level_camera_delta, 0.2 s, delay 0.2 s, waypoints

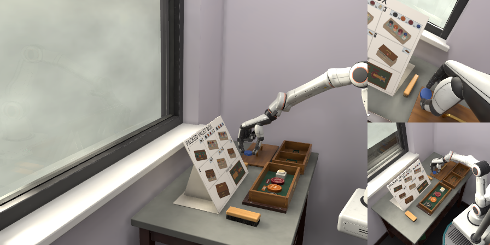R 323 626 1714, -12 98 -17, -90 -3 44, 22, tips 21 35 177, 21 92 178, 10 63 94, -14 59 84, -31 58 77. Base. Camera 703, 0 27 96, 100 -1 0

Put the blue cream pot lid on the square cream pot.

R555480415499478498486t500505499i501494499m500500500r500500500l501500500 B500500500
